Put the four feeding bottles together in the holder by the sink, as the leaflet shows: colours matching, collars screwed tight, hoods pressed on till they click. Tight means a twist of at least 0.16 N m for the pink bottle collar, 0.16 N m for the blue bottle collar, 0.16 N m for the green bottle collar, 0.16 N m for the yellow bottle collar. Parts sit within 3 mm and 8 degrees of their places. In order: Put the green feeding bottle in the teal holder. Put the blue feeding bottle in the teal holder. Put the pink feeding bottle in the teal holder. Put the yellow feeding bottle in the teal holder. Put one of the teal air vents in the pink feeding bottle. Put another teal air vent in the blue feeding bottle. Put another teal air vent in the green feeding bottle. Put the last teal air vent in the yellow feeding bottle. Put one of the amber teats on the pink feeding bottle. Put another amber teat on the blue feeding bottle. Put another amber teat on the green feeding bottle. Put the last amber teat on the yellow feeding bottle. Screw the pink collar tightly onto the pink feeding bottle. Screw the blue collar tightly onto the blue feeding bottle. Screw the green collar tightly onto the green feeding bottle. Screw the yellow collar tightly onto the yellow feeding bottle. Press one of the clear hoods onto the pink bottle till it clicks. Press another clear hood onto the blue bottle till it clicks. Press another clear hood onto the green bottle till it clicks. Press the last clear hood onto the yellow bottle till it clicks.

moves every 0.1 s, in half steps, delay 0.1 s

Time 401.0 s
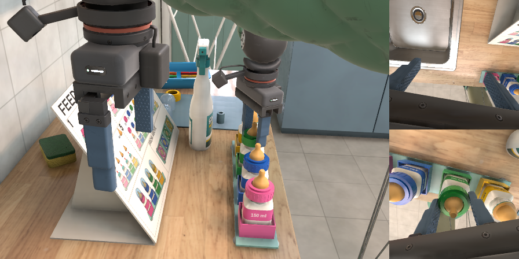C528 R534605433500600500466500594049e542525556 L481557339500600500522500598110e577505256

hold
hold
R502500502500544500500
R502500502500586500500
R504500502500602500500
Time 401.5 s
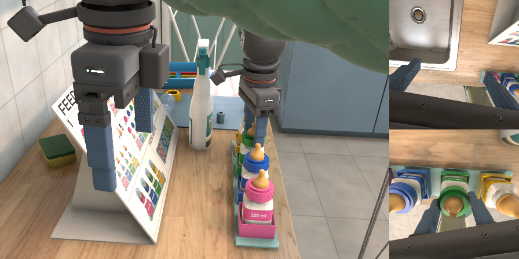C528 R534605433500600500499500600049e543529557 L481557339500600500522500598110e577505256

R504500502500602502500
R504500502500600500500
R502500502500602500500
R502500502500604500500
R504500502500604500500
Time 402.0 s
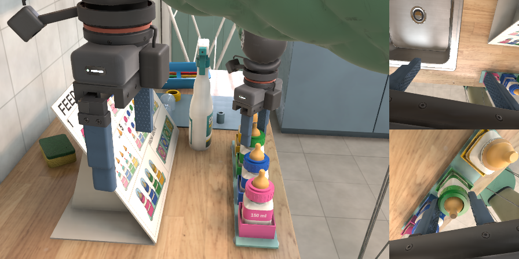C528 R534605433500600500580500560049e548541558 L481557339500600500522500598110e577505256

R504500502500602500500e522560494
R504498502500602500500
R504498502500602500500
R504498502500602500500
R504498502500602500500
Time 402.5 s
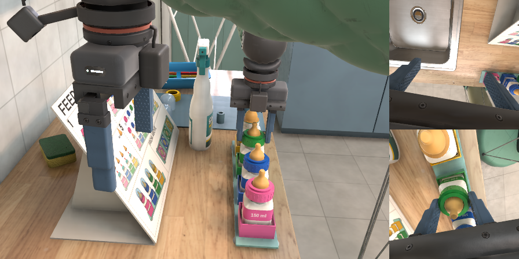C528 R534605433500600500595500469049e554556558 L481557339500600500522500598110e577505256

R504498500500602498500
R504498500500602498500
R504498500500602500500
R504498500500602500500
R504498500498602500500
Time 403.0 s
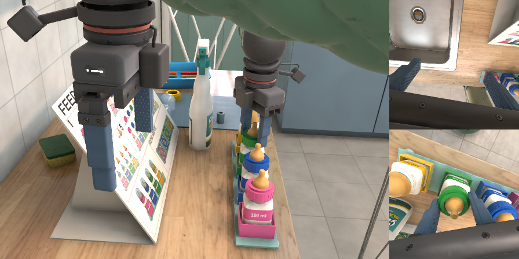C528 R534605433500600500530500405049e562570554 L481557339500600500522500598110e577505256

R504498500498604500500
R502498500498602500500
R502498500500600500500
R502498500500594500515
R504498500500560500500
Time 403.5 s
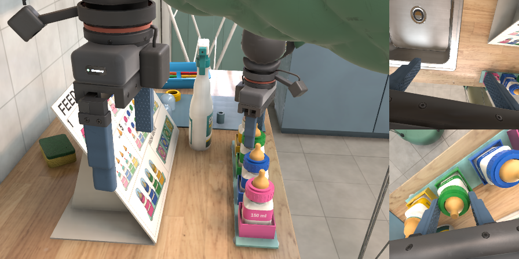C528 R534605433500600500436500423049e571586548 L481557339500600500522500598110e577505256

Re498498496
Re482476508
R500496502500490500500e476468512
R502498502498452500500e468458516
R502496502498412500500
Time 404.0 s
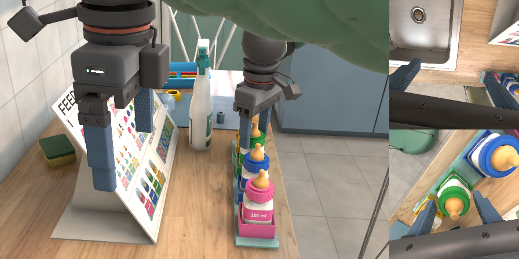C528 R534606433500600500454500411064e568580551 L481557339500600500522500598110e576505256

R502496502500392500500
R502496500500392500500
R504496500500390500500
R504496502498392500500
R502496502498390500500
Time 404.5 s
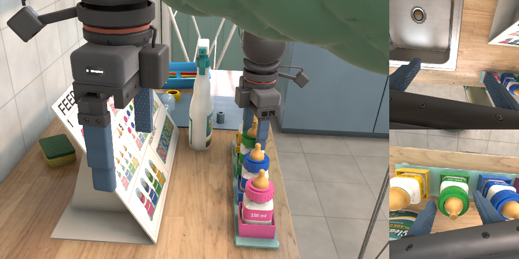C528 R534605433500600500543500410064e558563556 L481557339500600500522500598110e577505256

R502498502500390500500
R502496502500390500500
R504496502500390500500
R502496502498390500500
R502498500498390500500
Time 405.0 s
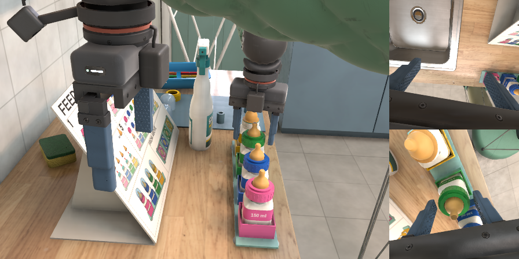C528 R534605433500600500599500490064e551548558 L481557339500600500522500598110e577505256

R502498502500390500500
R504496502500388500500
R504496502500392500500
R502496502500392500500
R502498502500388500500
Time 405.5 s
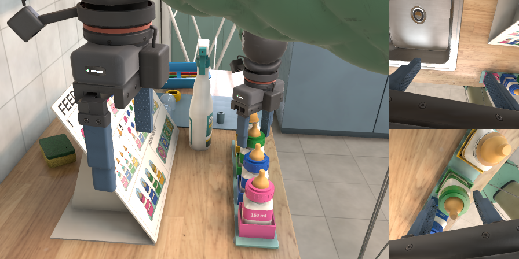C528 R534605433500600500551500586064e545534558 L481557339500600500522500598110e577505256

R502498502500390500500
R504496500500390500500
R504496500500394500500
R504498502500424500500
R502496502500456500476
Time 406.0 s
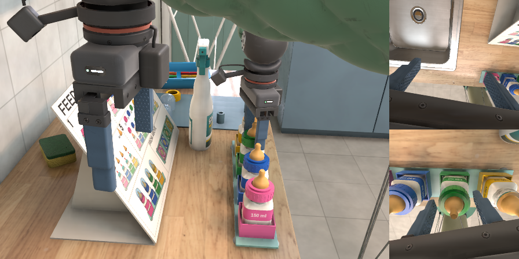C528 R534606433500600500468500595064e541523556 L481557339500600500522500598110e577505256

R502496502500478500500
R502496502500492500500
hold
R502498502500502500500
R502500502500512500500
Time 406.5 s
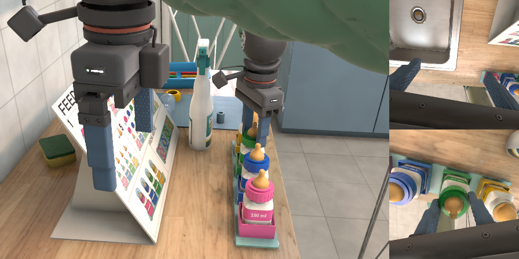C528 R534605433500600500463500593048e541522556 L481557339500600500522500598110e577505256

R502500502500520500500
R504502502500514500500
hold
hold
R504500500500542500500
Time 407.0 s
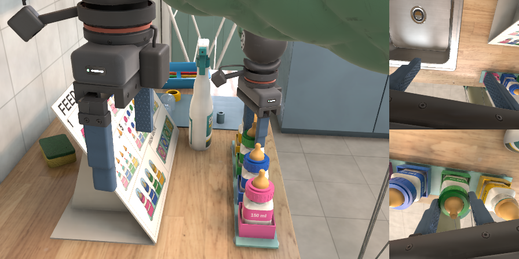C528 R534605433500600500474500597048e541523556 L481557339500600500522500598110e577505256

R504500500500586500500
R504502502500604500500
R504500502500604500500
R504500502500604500500
R504500502500600500500
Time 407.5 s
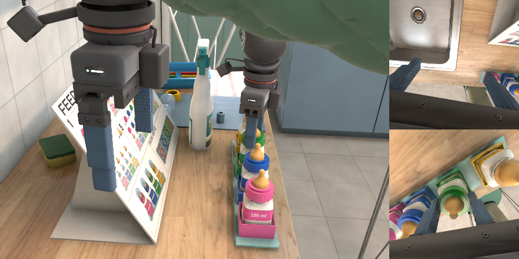C528 R534605433500600500555500583048e545534557 L481557339500600500522500598110e577505256

R504500502500600498500
R504500502500602498500
R504500500500602500500
R504500500500602500500
R504500502498600500500
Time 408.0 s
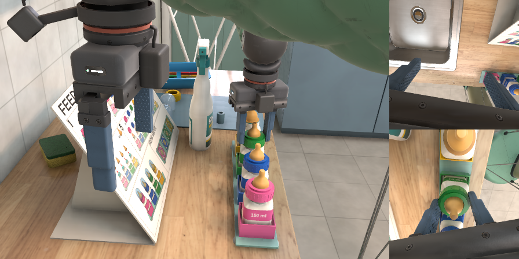C528 R534606433500600500600500504048e550546558 L481557339500600500522500598110e577505256

R504500502498602500500
R504500500500600498500
R504500500500602498500
R504498500498600500500
R504498500498596500500
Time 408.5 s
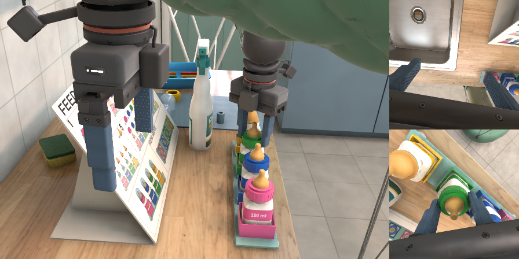C528 R534606433500600500554500416048e557560557 L481557339500600500522500598110e577505256

R504498500500574500500
R504498500500550500500
R502498500498540500500
R502498500498538500500
R504498500500538500500
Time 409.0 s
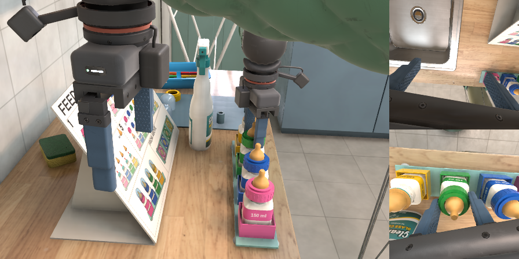C528 R534606433500600500514500401048e561569555 L481557339500600500522500598110e577505256

R504498500500538500500e496496496
R502498500498538500500e486476502
R502498502498536500500
R504498500498528500500
R504498500498518500500
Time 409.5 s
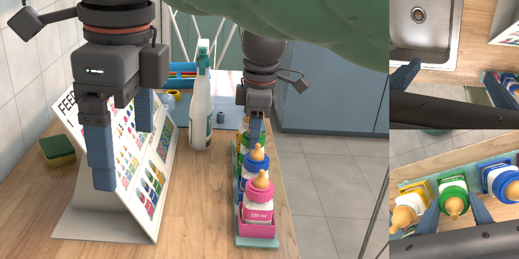C528 R534606433500600500483500401048e561568555 L481557339500600500522500598110e577505256

R504498500498514500500
R504498500498514500500
R504498500498514500500
R502498502500498500500
hold
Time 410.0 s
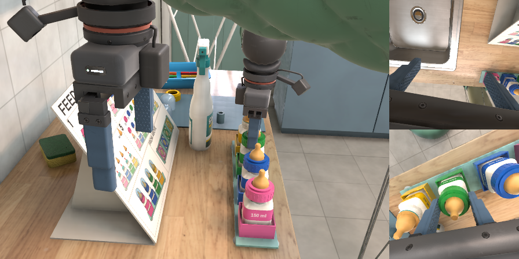C528 R534606433500600500476500403049e561569555 L481557339500600500522500598110e577505256

hold
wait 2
R502496502500500502518
hold
hold
R502496502500500500500
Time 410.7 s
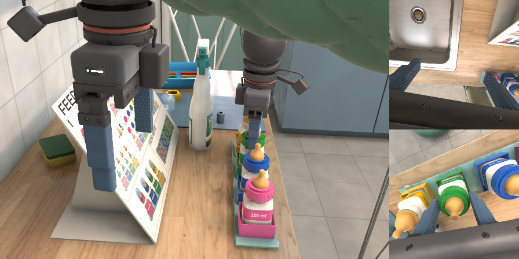C528 R534606433500600500477500403067e561569555 L481557339500600500522500598110e577505256

hold
R504498500
hold
hold
R502492502
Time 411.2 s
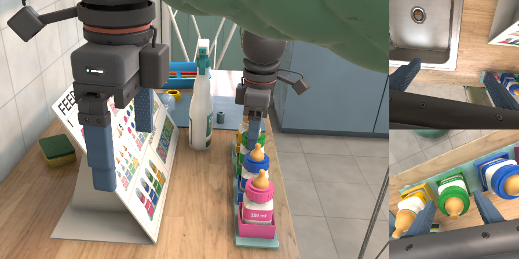C528 R534606433500600500477500403067e561569555 L481557339500600500522500598110e577505256

R502470502e472456502
R502442504e458432506
R500416514e466438510
R502406528500498500500e470426522
R500412556500486500500e480402552
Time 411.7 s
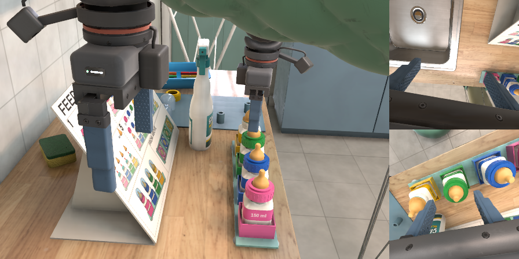C528 R534587437500600500479500402067e554554559 L481557339500600500522500598110e577505256

R498430580500474500500e504414572
R498458592500468498500e528446576
R498474592500464500500
R496488586500462500500
R494494578500462500500
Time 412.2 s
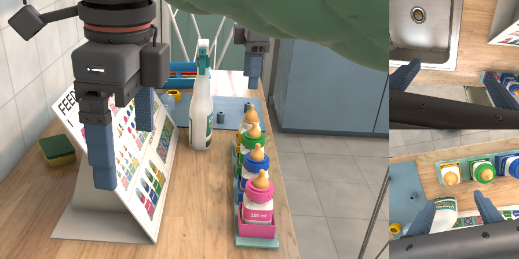C528 R532579460500600500511500401067e562538580 L482557340500600500522500598110e577505256

R492498572500462500500
R490498570502462500500
R486500568502462500500
R484502566500462500500
R484502562500462500500
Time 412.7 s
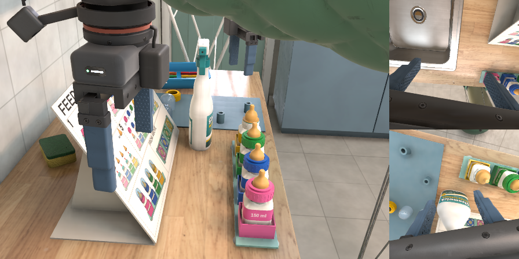C528 R529580476500600500542500409067e573532595 L481557339500600500522500598110e577505256

R480502558500462500500
R476504556500462500500
R476506554500464500500
R472508552500464500500
R470508550500462500500
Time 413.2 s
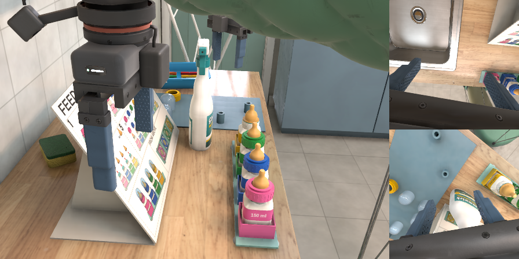C528 R522582491500600500571500429067e581528603 L481557339500600500522500598110e577505256

R466508550500460500500e510484512
R466510548500462502500
R464510548500462502500e508502504
R466512548500462500500e508512502
R464514550500464500500
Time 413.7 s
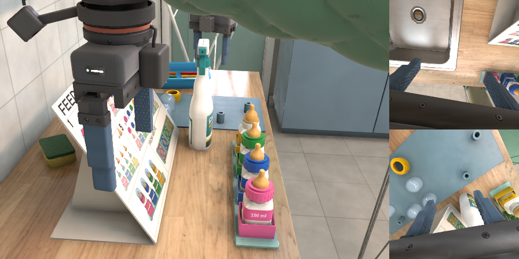C528 R512585504500600500591500459067e586526606 L481557339500600500522500598110e577505256

R464516550500464502500
R464516550500462502500
R462518552500462500500
R462522554500462500500
R460526558500462500500
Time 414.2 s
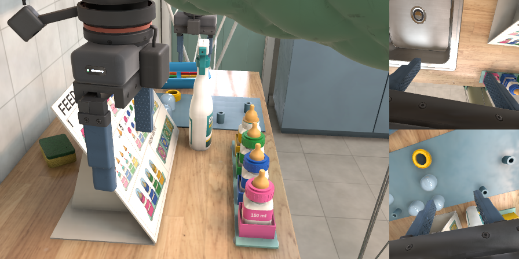C528 R501591517500600500600500494067e589525608 L481557339500600500522500598110e577505256

R460530560500462502500
R458536562500462502500
R458552562500464502500
R462564556500468500500
R474568538500480500500
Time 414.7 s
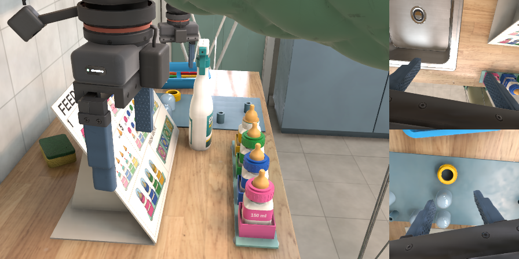C528 R489604533500600500596500527067e590527608 L481557339500600500522500598110e577505256

R488558520500492502500
R498532508
R502508502
hold
hold
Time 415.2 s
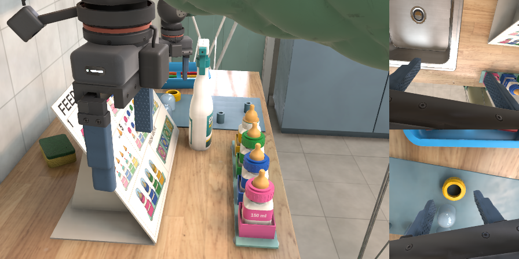C528 R487612536500600500595500531067e589531607 L481557339500600500522500598110e577505255

R502516502
R502534502502500500500
R502548500
R502550500
R504544502e486518484
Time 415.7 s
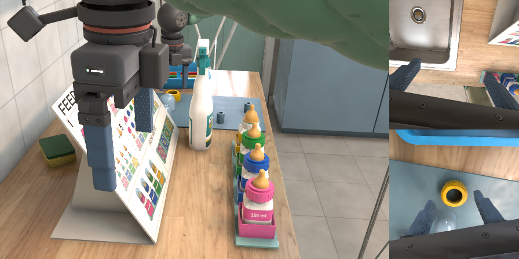C528 R487621535500600501595500531067e588535605 L481557339500600500522500598110e577505256

R504530502
R502512500
R502504500
hold
R502498502500500500474
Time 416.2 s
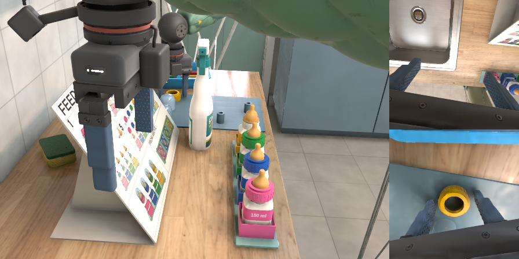C528 R487626535500600501595500531067e588536604 L481557339500600500522500598110e577504255

hold
hold
hold
hold
hold
R504470502
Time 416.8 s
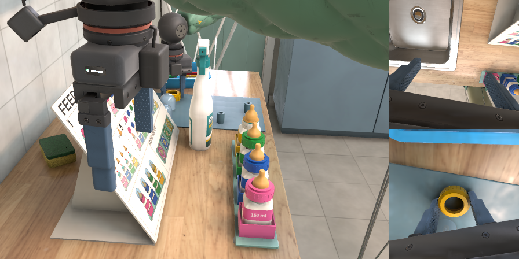C528 R487626535500600501595500531049e588536604 L481557339500600500522500598110e577504256

R504440502
R502410500
R506400498
R518396484500494500500
R536410470500486498500
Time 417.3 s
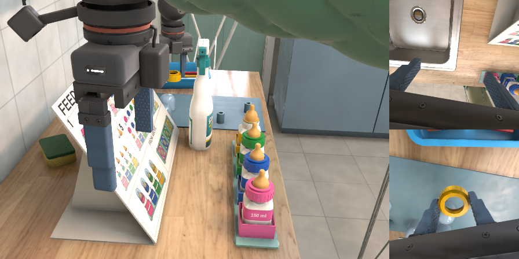C528 R488604534499600501595500532049e590527608 L481557339500600500522500598110e577504255

R550434458500476498500
R558458450498466498500
R556480450498462500500
R554486452500462500500e492496496
R550492458500462498500e488494494
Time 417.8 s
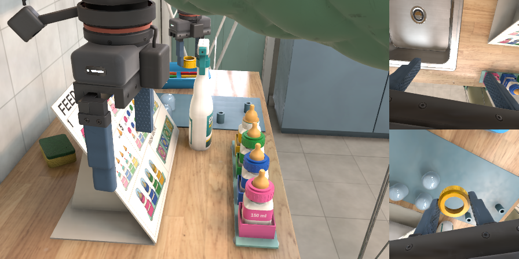C528 R502594521499600501581500559049e591523610 L481557339500600500522500598110e577504256

R548492460500462498500
R546494464500462500500
R544492464500462500500
R544492466498462500500
R544492466498462500500
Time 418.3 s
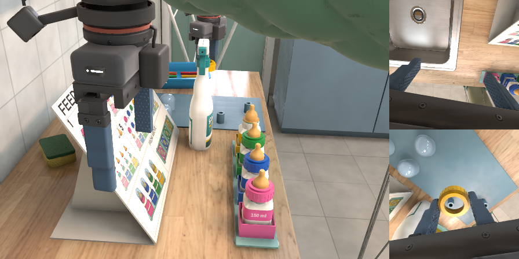C528 R514592511500600500555500584049e591522610 L481557339500600500522500598110e577504256

R544492470500464500500
R544492470500462498500
R544492470500462498500
R544492472500462500500
R544492472500462500500
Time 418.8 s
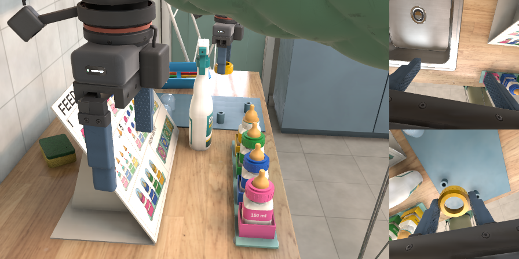C528 R525591502500600501523499597049e590521610 L481557339500600500522500598110e577504256

R542492470500462500500
R538490464500462500500e476492488
R534490460500462500500
R528492456500462498500
R524492454500462498500
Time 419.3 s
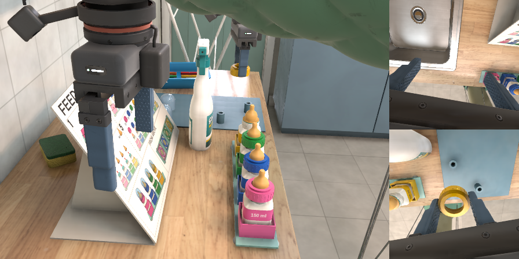C528 R535589491500600501483499599049e585520607 L481557339500600500522500598110e577505256

R518492452498464500500
R514492448498464500500
R510492446500464500500
R506492442500462500500
R502492438500462500500
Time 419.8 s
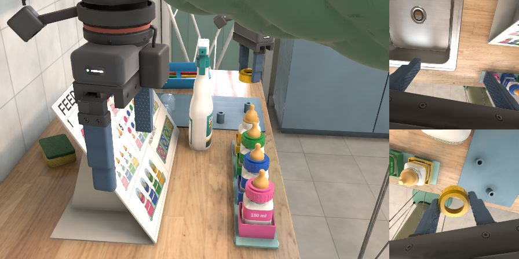C528 R537587477500600500453500588049e573521597 L481557339500600500522500598110e577504256

R500494434500462500500
R500498428500462500500
R500504424498464500500
R500518438498472500500
R502526456500480502500
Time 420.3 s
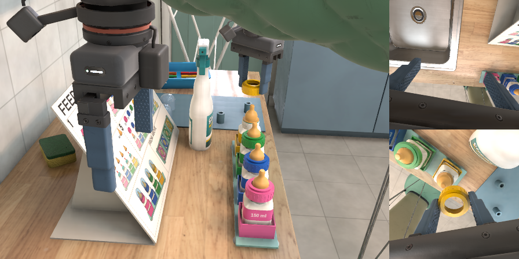C528 R536589458501600500427500568049e558523582 L481557339500600500522500598110e577504256

R502518478500490502500
hold
hold
hold
R502512502
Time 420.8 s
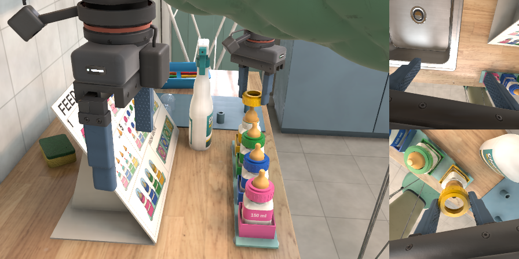C528 R536592455500600500424500565049e556524579 L481557340500600500522500598110e577504256

R500528500
R502540500
R502544502
R502538502
R504526502
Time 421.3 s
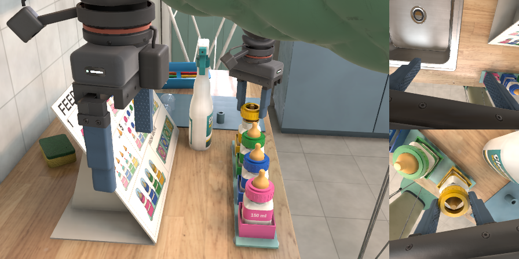C528 R536602455500600500424500565049e557530578 L481557339500600500522500598110e577505256

R504518502
R502510502
R502504500
hold
hold
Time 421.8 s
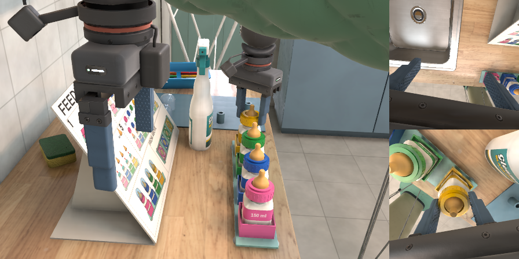C528 R536604455500600501424499565049e557531578 L481557339500600500522500598110e577504256

R502502502498542500500
R502502502498584500500
R504502502500604500500
R504502500500604500500
R504502500500604500500
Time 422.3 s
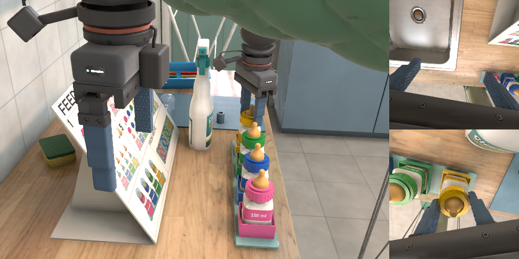C528 R536605455500600500491500600049e561539578 L481557339500600500522500598110e577505256

R502502502498604500500
R502502502498606500500
R502500500500606500500
R502500500500602500500
R502500500498604500500
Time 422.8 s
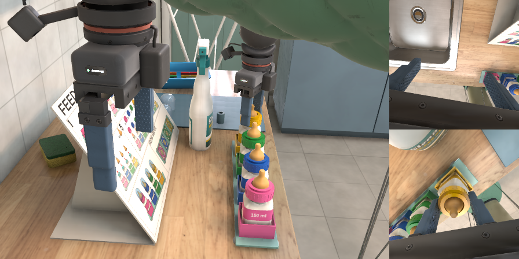C528 R536605455500600501570499571049e566551577 L481557339500600500522500598110e577505256

R502500502498606502500
R502500502498604502500
R502500500500604502500
R502500500500604500500
R502500500498604500500
